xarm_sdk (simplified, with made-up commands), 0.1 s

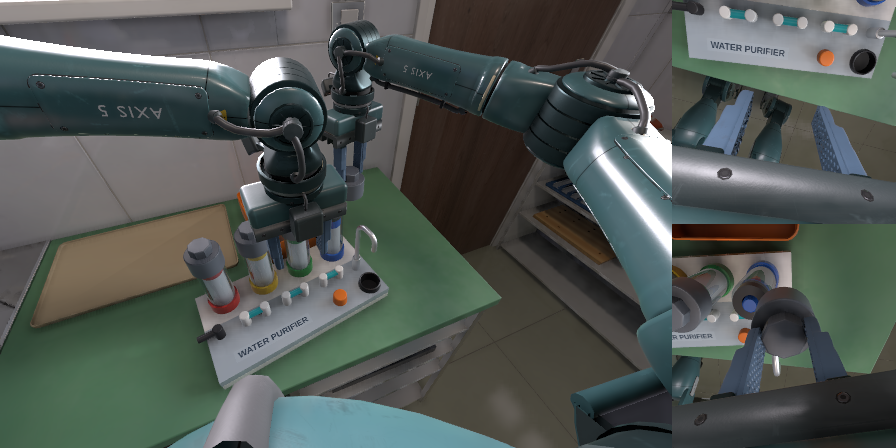R 568 -165 1057, -1 1 -100, 46 -89 -1, 36. L 379 -39 1060, 9 1 -100, 19 -98 1, 54. Base. Camera 110 -21 1360, 71 -18 -68, -25 -97 0
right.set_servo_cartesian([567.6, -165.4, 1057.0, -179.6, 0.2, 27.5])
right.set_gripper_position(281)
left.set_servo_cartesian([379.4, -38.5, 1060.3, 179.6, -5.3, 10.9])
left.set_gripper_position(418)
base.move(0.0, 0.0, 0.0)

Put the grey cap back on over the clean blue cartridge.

right.set_servo_cartesian([561.4, -132.1, 1049.3, -179.4, -0.1, 32.8])
right.set_gripper_position(205)
left.set_servo_cartesian([333.4, -15.3, 1062.3, 179.7, -2.0, 15.2])
base.move(-0.1, -0.1, 0.0)
